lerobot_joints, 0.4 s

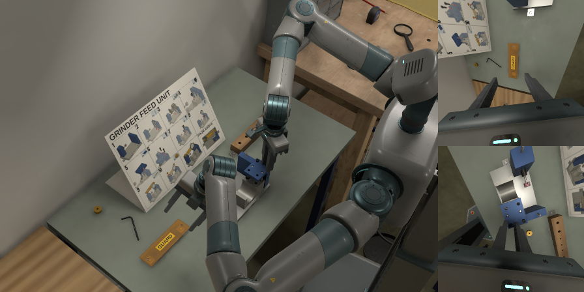R joints 107 7 -102 119 -80 73 57, 411 60 125, 0 0 -100, 79 -61 0, 19. L joints 92 73 -80 131 -105 94 -33, 527 410 188, 37 14 -92, -93 1 -37, 77. Torso joints 726. Camera 72 1131 1487, 28 -59 -76, -88 -48 4
{"right_j1.pos": 106.6, "right_j2.pos": 6.8, "right_j3.pos": -102.3, "right_j4.pos": 119.2, "right_j5.pos": -80.3, "right_j6.pos": 73.2, "right_j7.pos": 57.1, "right_grip.pos": 15, "left_j1.pos": 92.1, "left_j2.pos": 72.7, "left_j3.pos": -79.8, "left_j4.pos": 130.7, "left_j5.pos": -104.5, "left_j6.pos": 93.8, "left_j7.pos": -33.2, "left_grip.pos": 60, "t1.pos": 725.7}

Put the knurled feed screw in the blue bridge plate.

{"right_j1.pos": 108.3, "right_j2.pos": 8.3, "right_j3.pos": -101.0, "right_j4.pos": 120.1, "right_j5.pos": -79.0, "right_j6.pos": 74.2, "right_j7.pos": 56.0, "right_grip.pos": 18, "left_j1.pos": 92.1, "left_j2.pos": 72.7, "left_j3.pos": -79.8, "left_j4.pos": 130.8, "left_j5.pos": -104.5, "left_j6.pos": 93.8, "left_j7.pos": -33.1, "left_grip.pos": 60, "t1.pos": 725.8}
